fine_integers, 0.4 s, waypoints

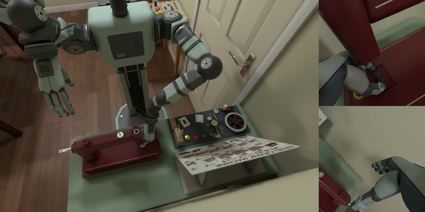R 438 -186 478, 0 0 -100, 100 0 0, 81, tips 13 -10 103, 18 89 104, 3 90 105, -11 90 102. L 455 -30 67, 2 -48 -88, -100 -1 -2, 22, tips 12 -14 104, 13 -61 105, 6 -38 52, -8 -35 47. Base. Camera 750 -7 849, -52 13 -85, 24 97 0
43756,-18600,47811,-22195,-22203,10,8060,1253,-1034,10329,1775,8898,10428,330,8962,10528,-1055,8989,10218,45549,-2988,6738,19544,-19516,5195,2246,1248,-1447,10417,1272,-6109,10507,565,-3797,5221,-840,-3543,4727,0,0,0

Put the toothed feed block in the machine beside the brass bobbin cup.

43735,-18545,47830,-22193,-22201,13,8060,1251,-1032,10330,1776,8896,10428,329,8961,10529,-1056,8988,10219,45473,-1492,8259,19536,-19521,5202,2097,1264,-1586,10416,1272,-6210,10507,565,-3701,5814,-836,-3340,5325,-13,0,0
